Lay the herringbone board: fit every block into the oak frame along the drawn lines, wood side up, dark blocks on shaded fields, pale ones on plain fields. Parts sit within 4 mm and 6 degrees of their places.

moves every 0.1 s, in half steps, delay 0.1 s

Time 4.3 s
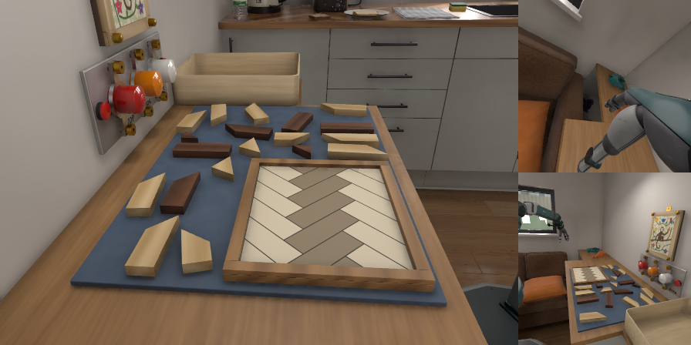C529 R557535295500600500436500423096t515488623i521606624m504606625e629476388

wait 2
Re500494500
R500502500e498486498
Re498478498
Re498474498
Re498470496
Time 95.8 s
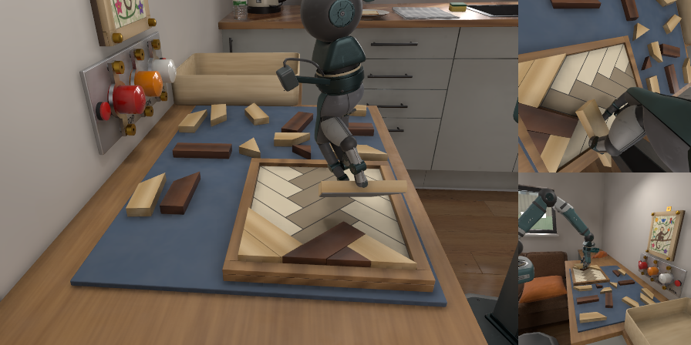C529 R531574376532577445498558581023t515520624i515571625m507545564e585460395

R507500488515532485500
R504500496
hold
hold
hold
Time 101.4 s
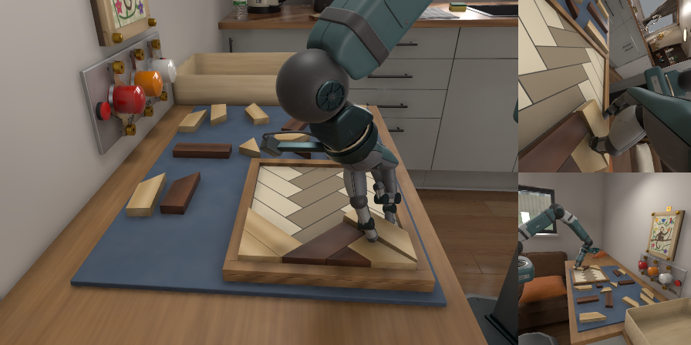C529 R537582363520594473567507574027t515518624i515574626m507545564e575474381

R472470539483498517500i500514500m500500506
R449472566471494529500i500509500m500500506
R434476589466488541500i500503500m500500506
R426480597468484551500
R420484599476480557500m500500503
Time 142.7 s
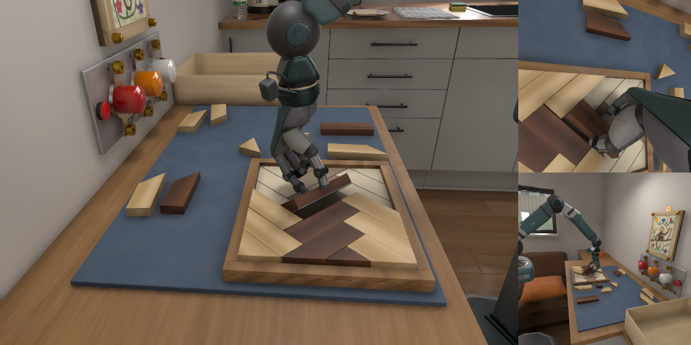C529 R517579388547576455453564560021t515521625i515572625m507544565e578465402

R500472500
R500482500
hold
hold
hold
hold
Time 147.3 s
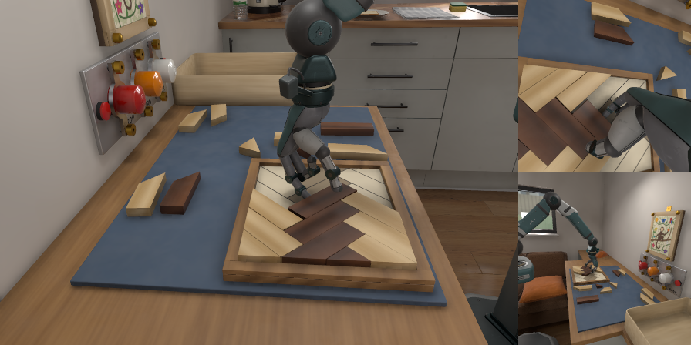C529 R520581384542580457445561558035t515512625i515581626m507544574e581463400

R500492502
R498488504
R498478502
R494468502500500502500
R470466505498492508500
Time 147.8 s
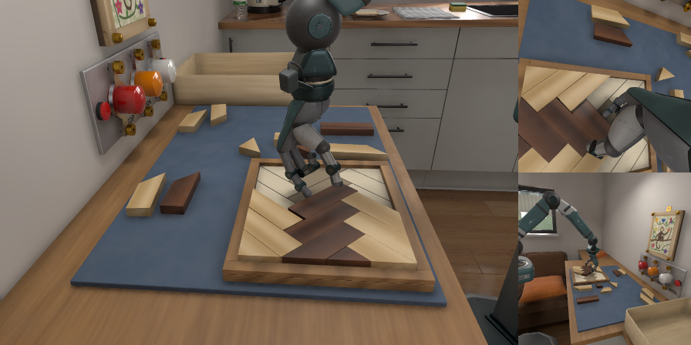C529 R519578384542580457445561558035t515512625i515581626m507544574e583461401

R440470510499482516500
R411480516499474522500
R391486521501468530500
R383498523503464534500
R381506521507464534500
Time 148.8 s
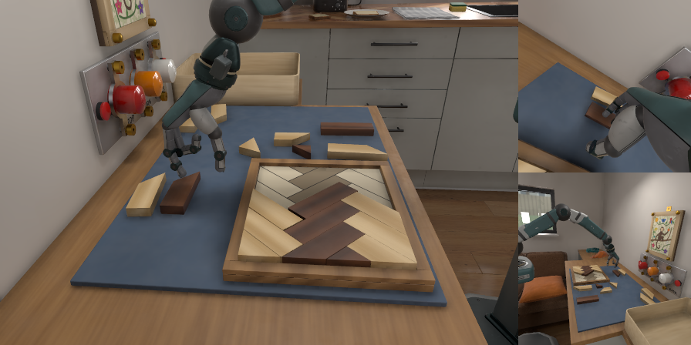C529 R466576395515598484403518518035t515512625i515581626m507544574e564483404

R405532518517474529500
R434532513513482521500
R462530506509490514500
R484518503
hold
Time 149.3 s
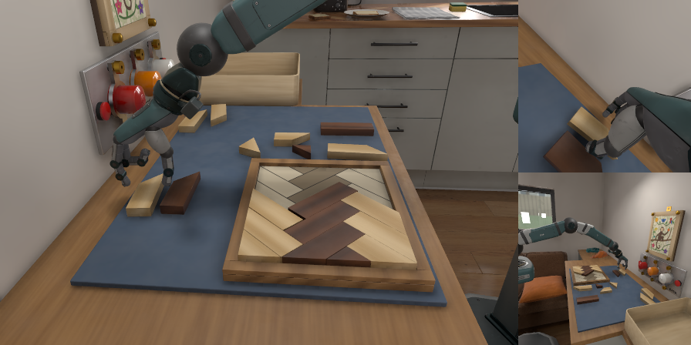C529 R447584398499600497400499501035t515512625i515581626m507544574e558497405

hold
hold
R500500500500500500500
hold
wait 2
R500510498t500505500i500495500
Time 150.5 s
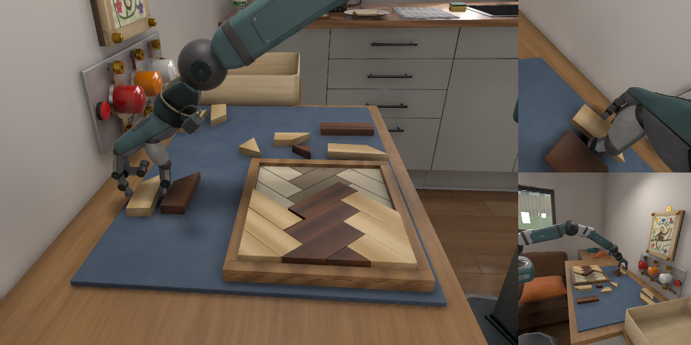C529 R447588398498600497400498501025t516519625i515573626m507544574e557499405

Rt500504500i500494500
Rt499502499i500497499
Rt500506499i501494499m500500498
Rt500507499m500500497
R500496500t501508499i501493499m500500497
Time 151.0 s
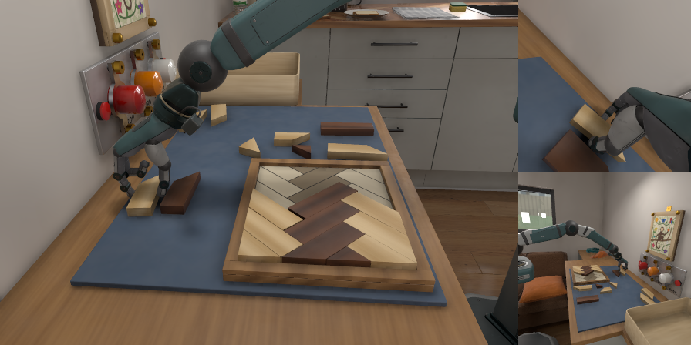C529 R447588398498600497400498501022t515520624i515571626m507544572e557499405

R502488500m500500497
R506474500m500500497
R514460501m500500497
R536454500
R564456501m500500497
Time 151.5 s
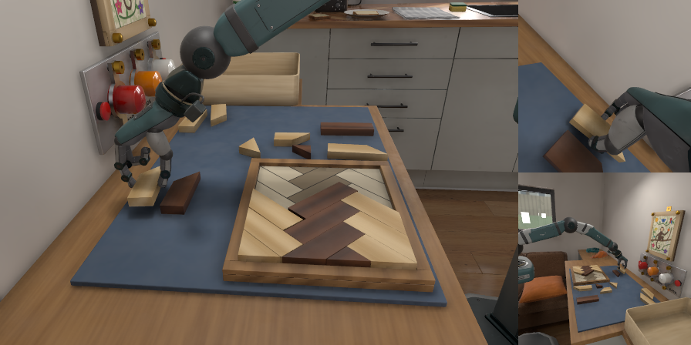C529 R452580398498600497400498501022t515520624i515571626m507544568e560491405

R596462502
R620472503
R634482504m500501498
R636488504
R636496502
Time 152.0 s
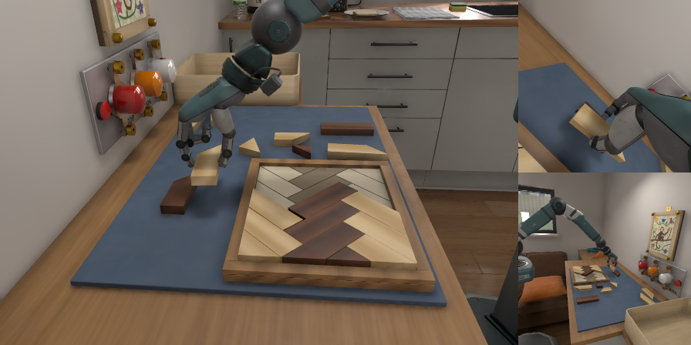C529 R481574399497600497400497501022t515520624i515571626m507545565e579465406

R630508503
R610524501
R584536502
R552544502
R526544501502498498500
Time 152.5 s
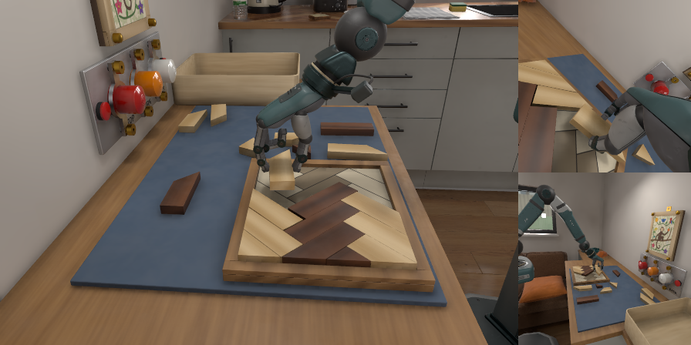C529 R507580400497600497400497501022t515520624i515571626m507545564e588457406

R510532498508490500500
R504514496514480499500
R502502496520470501500
R500500496526464503500
R502500494530460507500
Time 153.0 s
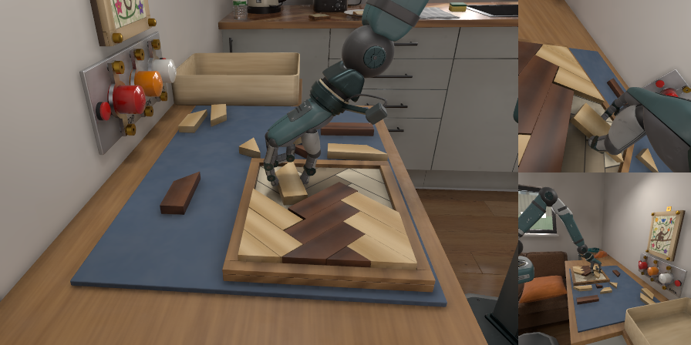C529 R508585400494599514403498477022t516520624i515571626m507545564e586458405

R504502494532456511500
R506502494535456515500
R506502494535458517500
R506504496533460519500
R506506496533464521500
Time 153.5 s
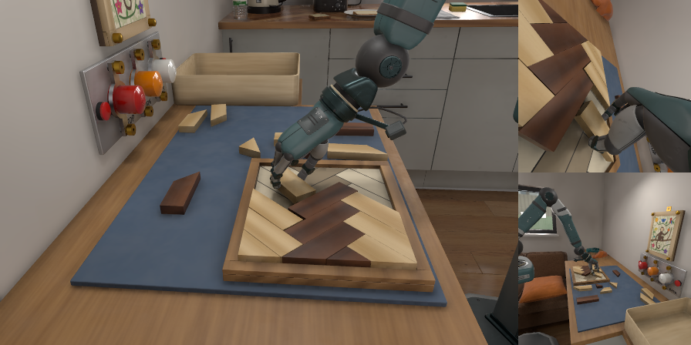C529 R509585399473589536418498443022t516520624i515571626m507545564e586459403

R506506498527472519500
R504502498519480517500
R502498498510490510500
R502494500
R500482498
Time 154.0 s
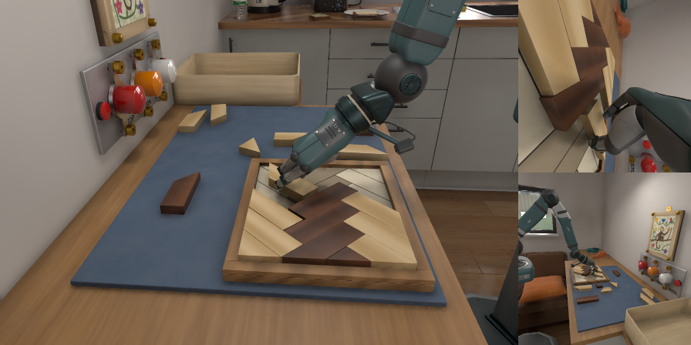C529 R509585399457579543428498431022t516520624i515571626m507545564e584460402

R494472494498502498500
R479468481490506492500
R469470469484510489500
R469482469484510489500
R477496475488508491500
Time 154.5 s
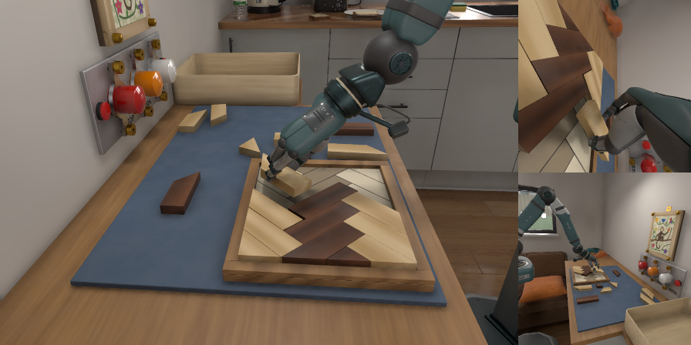C529 R504578393465586537423497436022t516520624i515571626m507545564e588457401

R487502487
hold
hold
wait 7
R498500500
hold
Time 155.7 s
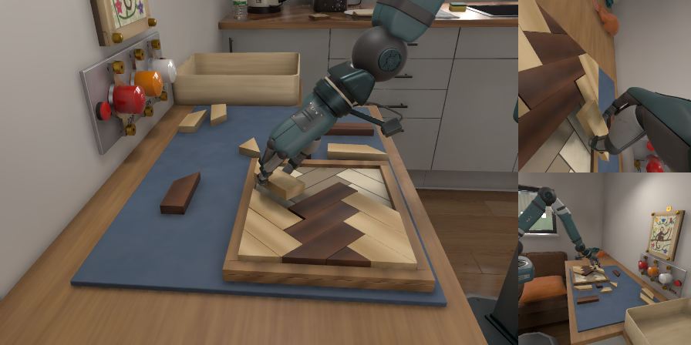C529 R503578392467587536423497436022t516520624i515571626m507545564e587457400

hold
hold
R502500498
R504502496500498498500
R502504498
R500508500
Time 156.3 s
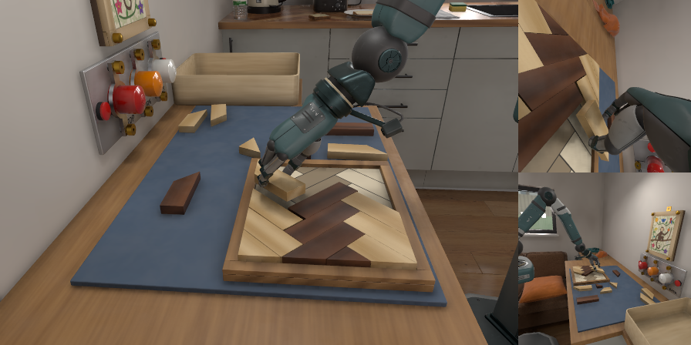C529 R503579391467587536423498436022t516520624i515571626m507545564e587458400

R500512500500500500500
R500516500
R500514500
R500512500
R500506496
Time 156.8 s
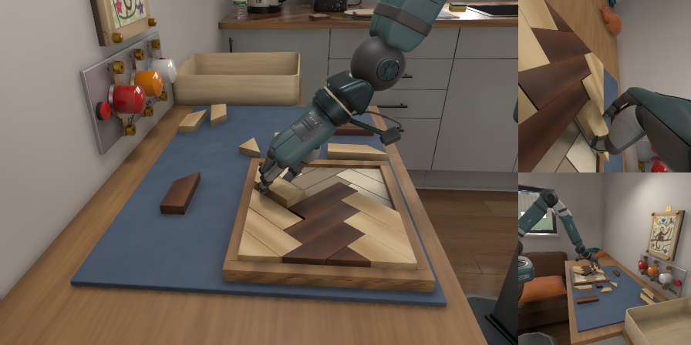C529 R503583391467587536423498436022t516520624i515571626m507545564e585460400

R498502494498500500500
hold
R500500498
hold
hold
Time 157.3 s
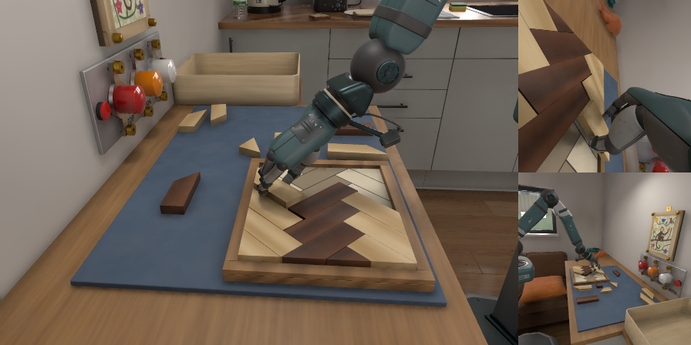C529 R502583390467588535423497436023t515520624i515570625m507545564e584460399

R500502498t501505499i501495499
Rt500502500i500498500
R500502498t500499500i500501500
R500500498t500497500i500504500
R500488500t500495500i500506500
R500476500t500495500i500508500m500499504
R500480500t500499500i500505500m500500506
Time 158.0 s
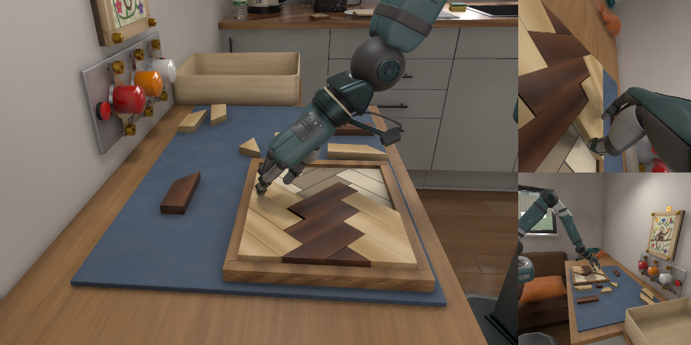C529 R503580390467588535423497436031t515514625i515577626m507544566e586458399

Ri500502500m499500506
Rm499500506
hold
hold
Rt500497501i501504501m500500505
Rt500489501i503513501m499502520
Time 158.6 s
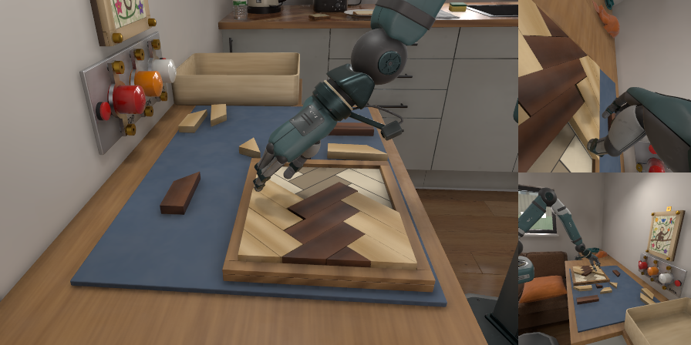C529 R502579390467588535423497436031t515516625i515578626m506544574e587458399

Rt500479500i506521500m499523542
Rt500477498i504520498m500554545
Rt500483498i505514498m501553530
Rt500491498i504507498m501540509
Rm501519500
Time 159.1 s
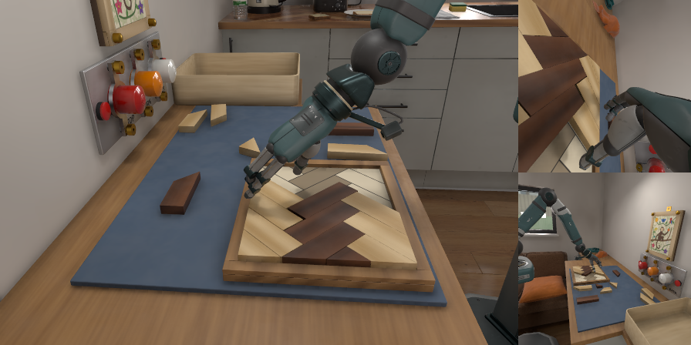C529 R502579390467588535423497436096t515489623i522605625m506598626e587458399

hold
hold
R504486512500502502500t500505502i500492502m500494500
R511472528498506504500t500512501i500484501m500488500
R525470561494516510500i500485501m500488500
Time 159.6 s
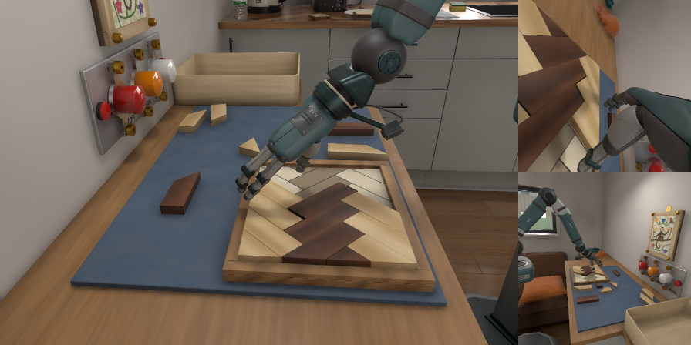C529 R504577393467587536422496438092t515492624i524597626m506600625e589456401

R538476592491526516500t500512501i500490500m500488500
R547486612491532522500t500507499i500489500m500488500
R551496618491534524500t500505499i500489500m500488500
R549508618493534522500t500508499i500489500m500488500
R545518610495532520500t500510500i500489500m500488500
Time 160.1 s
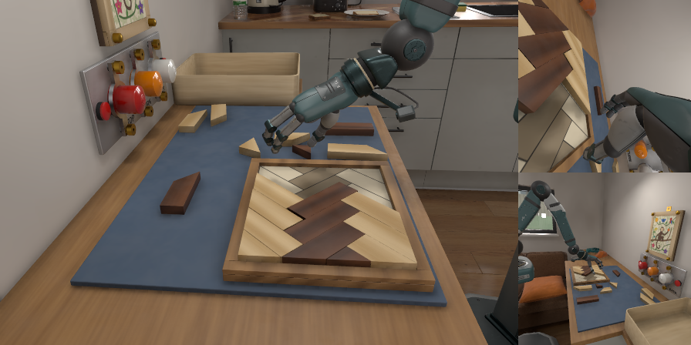C529 R515574420461584538411475462059t515506625i524579626m506581625e594453411

R531526579497522514500t500510500i500495500m500490500
R518530547498514508500t500511500i500496500m500495500
R509520524500506504500t500506500m500499500
Rt500502499i500496499m500497499
Rt500503500i500499500m500499500
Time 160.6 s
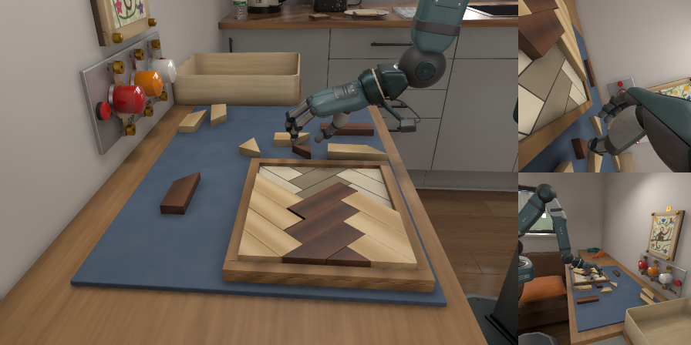C529 R520579431459581541409468473038t515519624i524571625m506572625e588457417

Rt500503500i500498500m500498500
Rt501507499i500498499m500498499
Rt500501500i500500499m500499500
Rt500501500i500502500m500501500
hold
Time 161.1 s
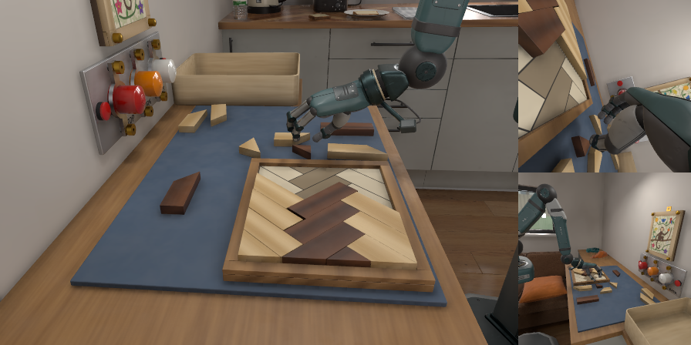C529 R520579431459581542409468473033t515522624i524570625m506571625e588457417

hold
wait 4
R500518500t500496500i500504500m500504500
R500536500
R500544500
R500542500
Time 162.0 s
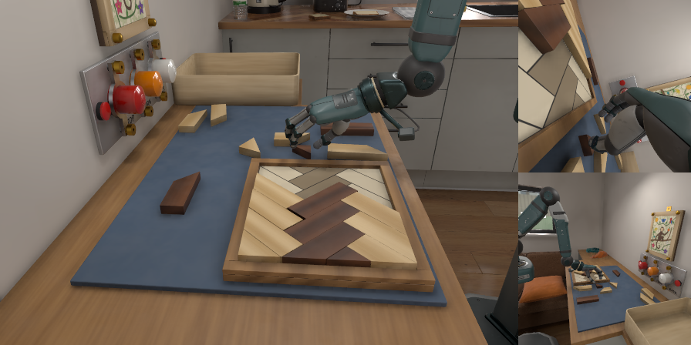C529 R520586431459581542409468473041t515519624i524575625m506575625e582462418

R492526498
R480508497
R474500497500498500500
R470502497
R472502501
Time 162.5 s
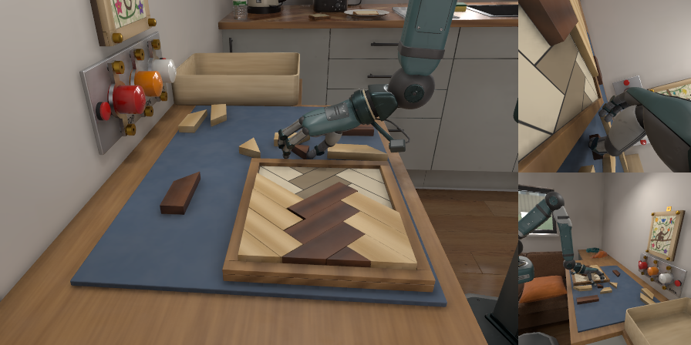C529 R514588431459581541409468472042t514518624i524575625m506575625e579466418

R476500503
hold
R494498500t502501500
R500490498
R502482496t501501500
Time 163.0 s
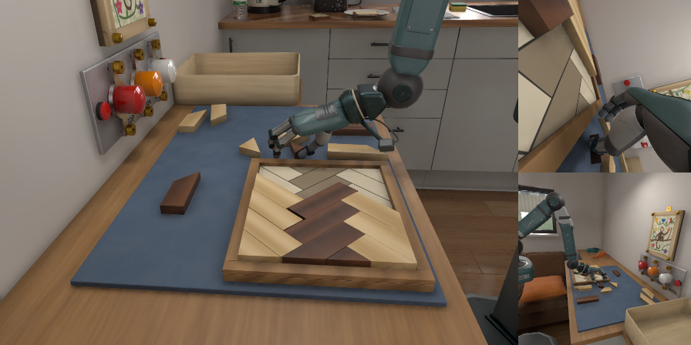C529 R512587431459581541409468472041t516519624i524575625m506575625e579465418

R502472498496502500500
R500466502490506496500t499500500
R500468506474516489500
R498474510457528484500
R499478512451536482500
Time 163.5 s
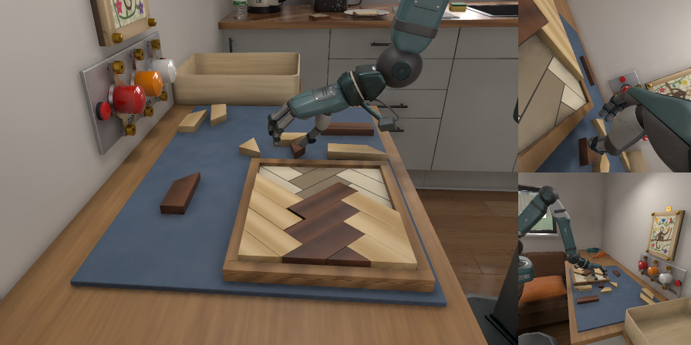C529 R512579432471592526404472494041t515519624i524575625m506575625e588458417

R499482512451538480500
R499486514451542480500
R499490514453544480500
R499492514455546480500
R501492514459546480500
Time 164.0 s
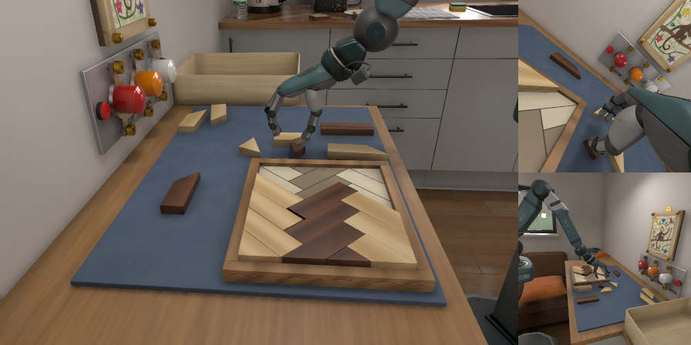C529 R513577434491599494407493535041t515519624i524575625m506575625e594454418

R503494514461548480500
R503496514461550480500
R503496514463552480500
R503496514467554477500
R504496512469554477500
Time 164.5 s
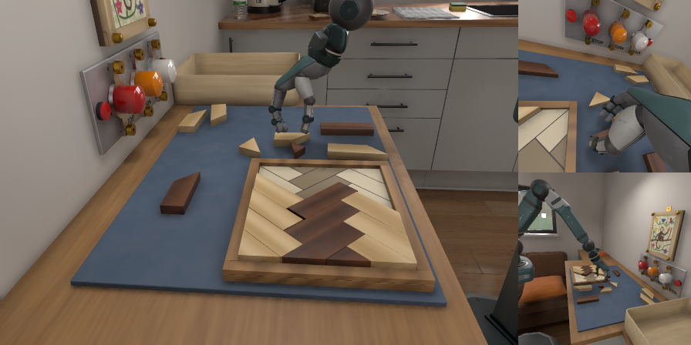C529 R513575436499591459439532573041t515519624i524575625m506575625e593455420

R504498510471556477500
R504498510475556477500
R506498512477556475500
R506500510481558473500
R506502508483558473500
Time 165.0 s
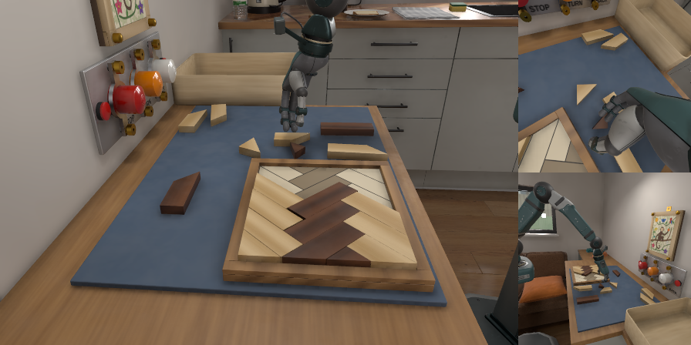C529 R515574437493582444487555582041t515519624i524575625m506575625e589457423

R504502508487558473500
R504500506489558470500
R504500504493558470500
R504502504495558468500
R504504502499558466500
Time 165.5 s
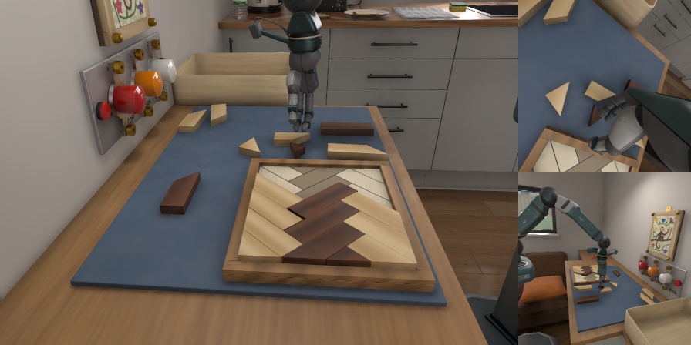C529 R516574439483581444551556565041t515519624i524575625m506575625e583463425

R502504502503556466500
R502508502506554464500
R502512502508554464500
R502514502512554461500
R500516502516552461500
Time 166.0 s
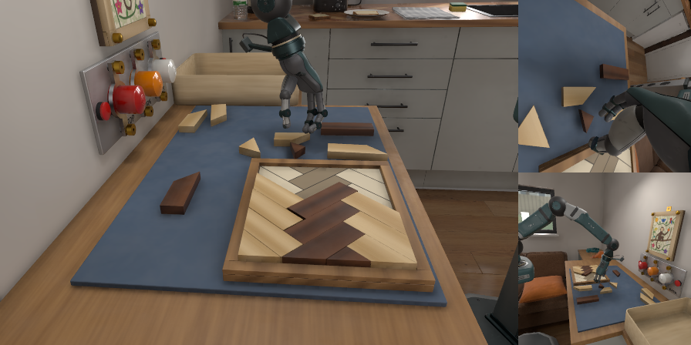C529 R517577440487591460591527531041t515519624i524575625m506575625e573474427

R500518500518548461500
R498522500520544461500
R498524500519534469500
R500524500513522481500
R500514502506510492500
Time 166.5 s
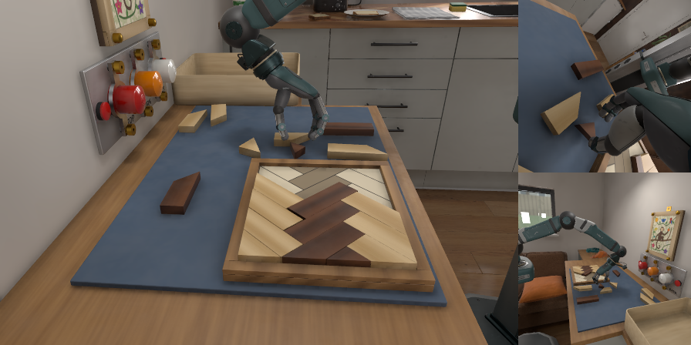C529 R517583441502597476600499504041t515519624i524575625m506575625e563490427

hold
R500502500500500500500
hold
hold
hold
R498510502492492500500t500504500i500496500m500496500
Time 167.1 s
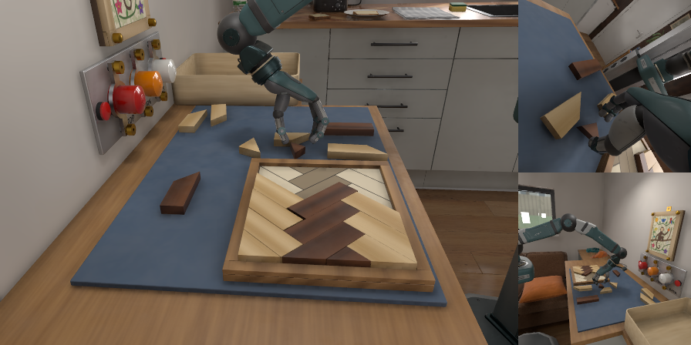C529 R517584441502597476600498503041t515519624i524575625m506575625e563491428

R496520502484484499500
R496526500488488499500t500504500i500496500m500496500
R498522500t500504500i500496500m500496500
R500512500i500496500m500496500
Rt500503500i500496500m500496500
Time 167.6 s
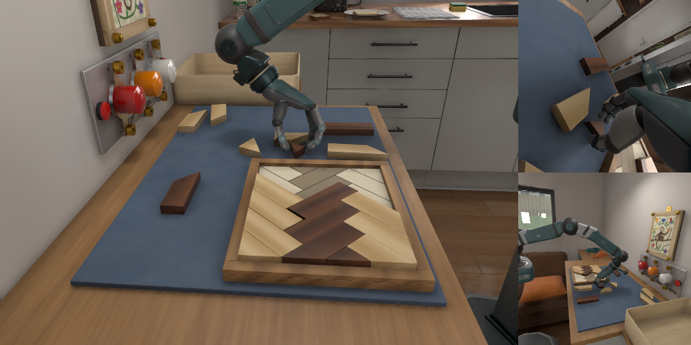C529 R516589441505595469599498510029t515525624i524569625m506569625e561496429

Rt500504500i500496500m500496500
Ri500496500m500496500
Rt500504500i500496500m500496500
Rt500504500i500496500m500496500
Rt500499500i500495500m500495500
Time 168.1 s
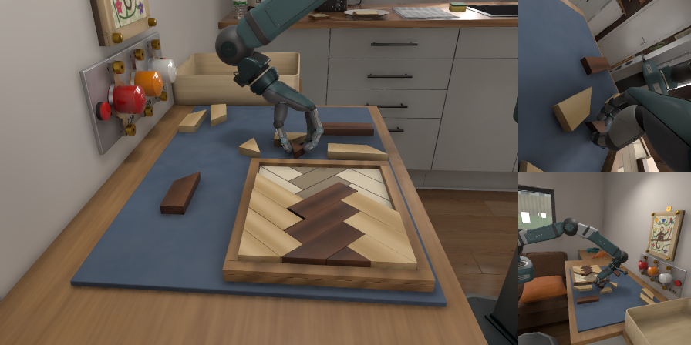C529 R516589441505595470599498510020t515529624i524563625m506564625e561496429

Rt500502500i500499500m500499500
R500496500t500505498i500499499m500499499
R500492500498498500500t500507498
R500482498494494502500t500507498i500497499m500497499
R500474498490488506500t500505499
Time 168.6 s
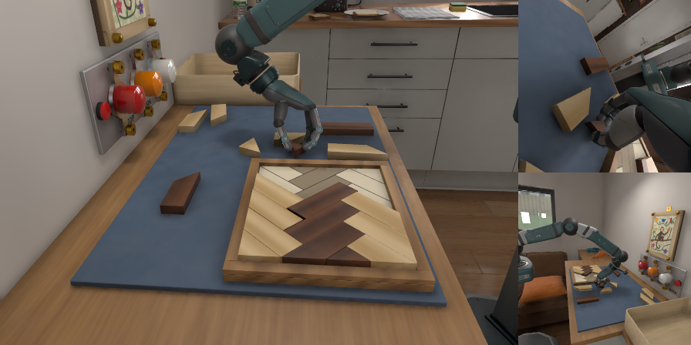C529 R516587441505595468599499512018t515530624i524563625m506563625e561495428

R502474496481474515500
R502478494469460521500
R500484492465450523500
R500488490465448525500
R500490490469448525500
